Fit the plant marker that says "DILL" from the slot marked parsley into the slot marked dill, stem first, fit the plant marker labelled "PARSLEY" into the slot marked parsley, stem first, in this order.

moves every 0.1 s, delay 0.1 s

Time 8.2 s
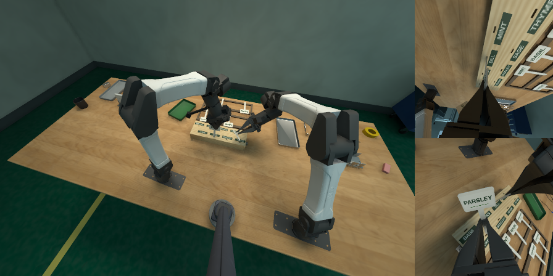C555 R535635350425566491447449567009 L512635355546588488530498596001

L500510500
hold
L500504501
L500504501
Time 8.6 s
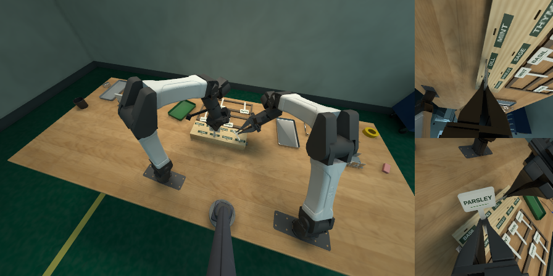C555 R535635350425566491447449567009 L512637355546588488529497596001

hold
L501504501500500500531
hold
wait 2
L500501500500500500500
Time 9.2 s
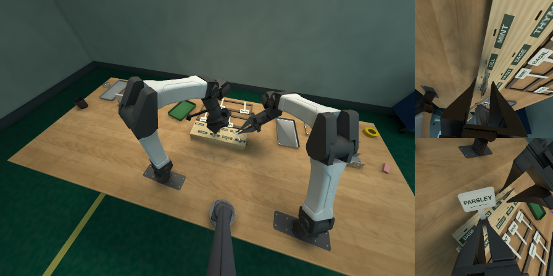C555 R535635350425566491447449567009 L512638355546588488529497596032

hold
L500499501
L499493502
L498485501
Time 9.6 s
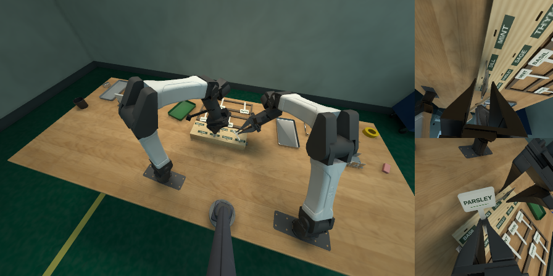C555 R535635350425566491447449567009 L512637355546588488529497596032

L496476501502501500500
L496470499504502499500
L500474494510506499500
L506481489515509498500
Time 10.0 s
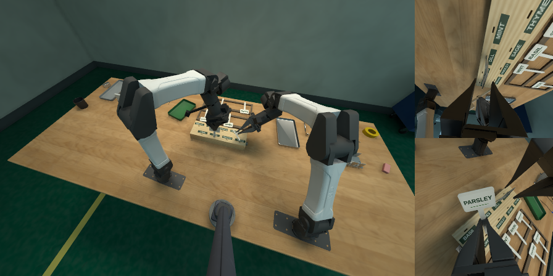C555 R535635350425566491447449567009 L511629355547588490531494595032

L511487485521513497500
L514490484524514497500
L517490482526515497500
L518490482527515496500
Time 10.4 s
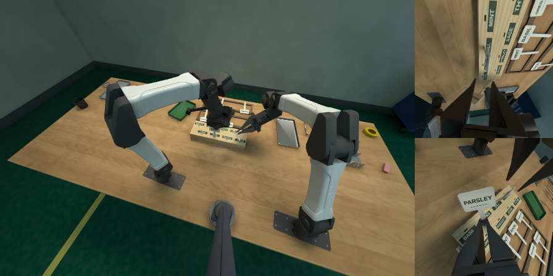C555 R535635350425566491447449567009 L515624349549587506545469584032

L517490482527516496500
L517490482526516497500
L517491481524516500500
L517491481523517504500
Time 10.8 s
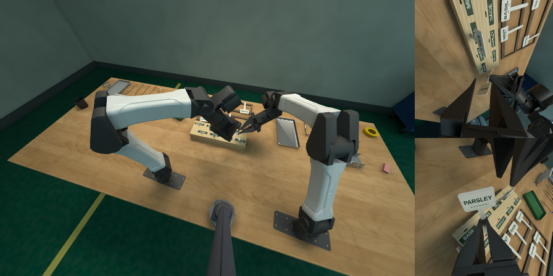C555 R535635350425566491447449567009 L522620342555580524557443558032

L516492481520516510500
L514493482517515513500
L511494485512512512500
L507496490508508509500
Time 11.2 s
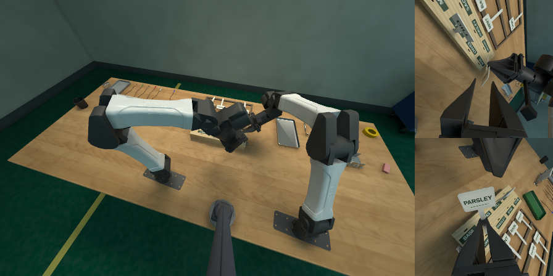C555 R535635350425566491447449567009 L527618335551579533574440530032

L504498495504504505500
hold
hold
hold
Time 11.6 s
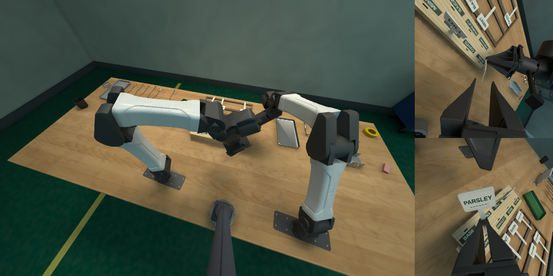C555 R535635350425566491447449567009 L529617333548581534579443524032

L502504503501500501493
L506510505
L509516506501500500493
L511518508501500499493
L511518508
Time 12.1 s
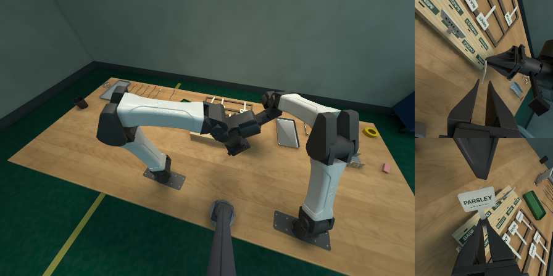C555 R535635350425566491447449567009 L531621335548581534579443523018

L510517508
L508514507
L506510505
L504506503
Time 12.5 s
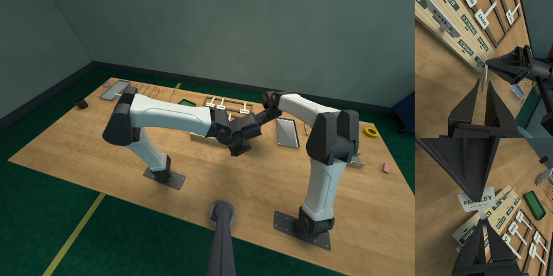C555 R535635350425566491447449567009 L534627338548580535579443523018

hold
hold
hold
L500501500500501501493
hold
